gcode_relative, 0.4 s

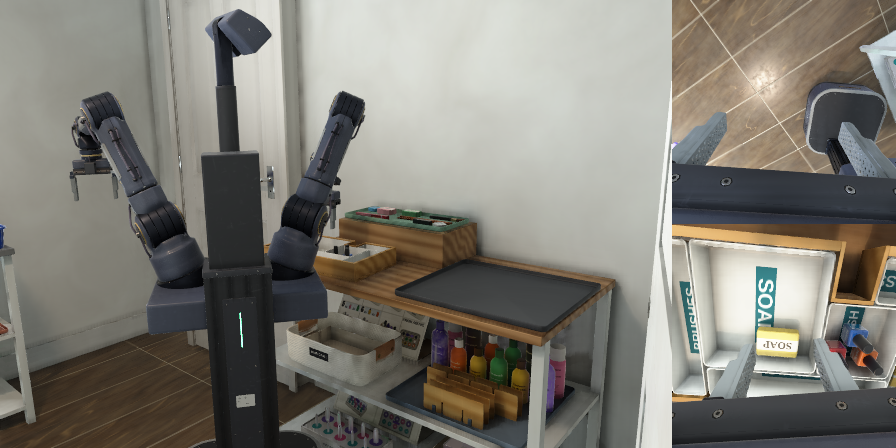R 388 -312 134, 0 0 -100, -63 -78 0, 56. L 399 437 275, 0 0 -100, 0 -100 0, 110. Base. Camera -1534 2 552, 96 -18 -21, -19 -98 -2

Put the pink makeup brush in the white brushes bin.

T1 G91 G1 X51.9 Y-94.0 Z25.2 A0.3 B-0.2 C33.0 S26.3
T2 G91 G1 X0.4 Y-0.3 Z0.0
